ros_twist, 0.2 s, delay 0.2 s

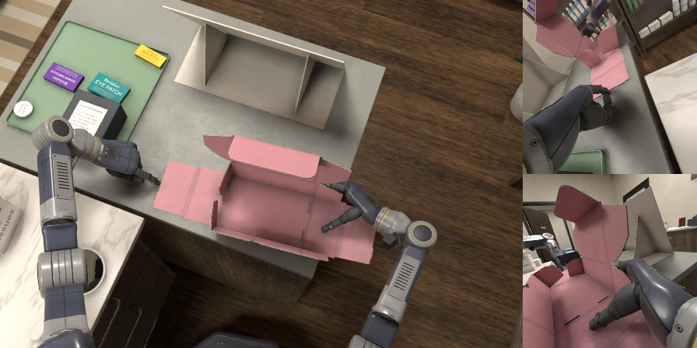R 557 -139 919, -16 84 -51, 83 39 39, 96, tips 20 -12 123, 20 103 125, 4 107 126, -13 107 122, -28 105 102. L 551 332 886, 2 -10 -100, -10 99 -10, 0, tips 32 -78 94, 29 -110 121, 5 -40 64, -10 -38 59, -22 -38 55. Base. Camera 190 -58 2096, 33 6 -94, 19 -98 0

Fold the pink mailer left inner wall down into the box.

right_twist: {linear: {x: 0.000, y: -0.001, z: 0.002}, angular: {x: 0.00, y: 0.00, z: 0.00}}
right_gripper: {position: 0.096}
right_thumb: {thumb_x: 0.000, thumb_y: 0.000, thumb_z: 0.000}
right_index: {index_x: 0.000, index_y: 0.000, index_z: 0.000}
right_middle: {middle_x: 0.000, middle_y: 0.000, middle_z: 0.000}
right_ring: {ring_x: 0.000, ring_y: 0.000, ring_z: 0.000}
right_little: {little_x: 0.000, little_y: 0.000, little_z: 0.000}
left_twist: {linear: {x: 0.000, y: -0.004, z: 0.005}, angular: {x: 0.00, y: 0.00, z: 0.00}}
left_gripper: {position: 0.000}
left_thumb: {thumb_x: 0.000, thumb_y: 0.000, thumb_z: 0.000}
left_index: {index_x: 0.000, index_y: 0.000, index_z: 0.000}
left_middle: {middle_x: 0.000, middle_y: 0.000, middle_z: 0.000}
left_ring: {ring_x: 0.000, ring_y: 0.000, ring_z: 0.000}
left_little: {little_x: 0.000, little_y: 0.000, little_z: 0.000}
cmd_vel: {linear: {x: 0.000, y: 0.000}, angular: {z: 0.00}}
